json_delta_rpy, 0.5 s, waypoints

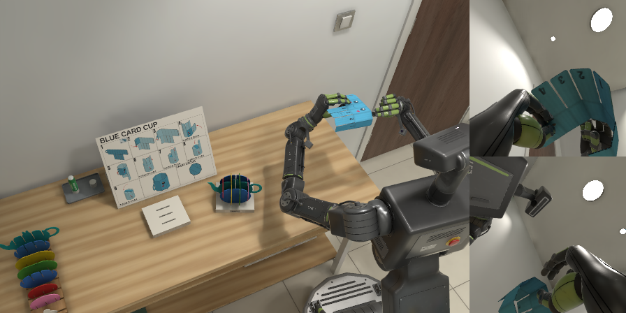R 452 -43 376, -8 99 12, -57 -14 81, 22, tips 15 28 124, 23 65 125, 6 66 125, -10 40 66, -21 39 59. L 531 33 369, -12 -98 15, -22 -12 -97, 0, tips 15 -42 124, 22 -52 125, 6 -51 125, -10 -42 56, -22 -42 51. Base. Camera -552 822 1643, 59 -20 -79, -28 -96 3

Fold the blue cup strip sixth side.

{"right": {"position": {"x": 25.6, "y": -4.9, "z": -1.9}, "rotation": {"roll": -0.7, "pitch": 27.9, "yaw": -1.0}, "grip": 0.22, "thumb": {"thumb_x": 0.0, "thumb_y": 0.1, "thumb_z": 0.0}, "index": {"index_x": -0.5, "index_y": 0.7, "index_z": -0.2}, "middle": {"middle_x": -0.1, "middle_y": -0.6, "middle_z": 0.0}, "ring": {"ring_x": -0.1, "ring_y": 0.4, "ring_z": -1.5}, "little": {"little_x": 0.4, "little_y": 0.0, "little_z": 0.1}}, "left": {"position": {"x": 0.0, "y": 0.7, "z": -0.8}, "thumb": {"thumb_x": 4.8, "thumb_y": -34.2, "thumb_z": -19.4}, "index": {"index_x": -3.0, "index_y": 18.5, "index_z": -9.1}, "middle": {"middle_x": -1.2, "middle_y": 17.3, "middle_z": -11.2}, "ring": {"ring_x": 0.0, "ring_y": -1.0, "ring_z": 0.0}, "little": {"little_x": 0.8, "little_y": 1.0, "little_z": 0.7}}, "base": {"forward": 0.2, "left": 0.1, "turn_left": -0.1}}
